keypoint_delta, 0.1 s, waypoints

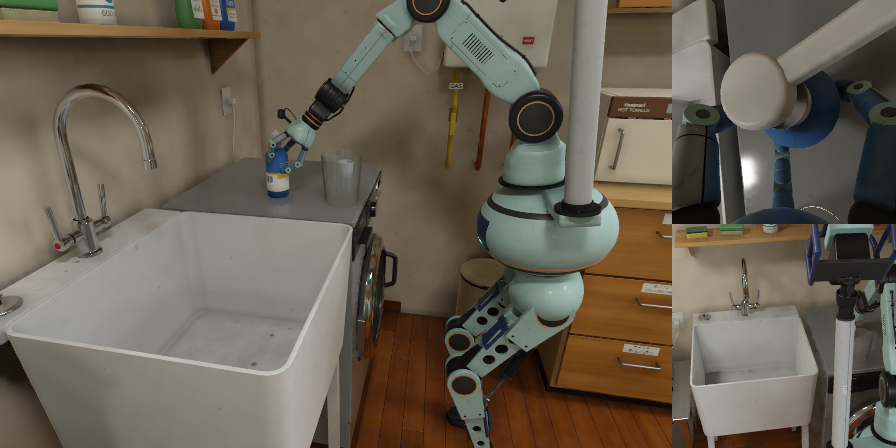R -174 333 1259, -65 76 -4, 63 56 54, 61, tips 0 -29 146, 51 29 146, -25 12 145. Camera 1290, 0 39 92, 100 0 0

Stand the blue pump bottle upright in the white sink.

R500500501509507506490491491t500512496i478487498m517494493
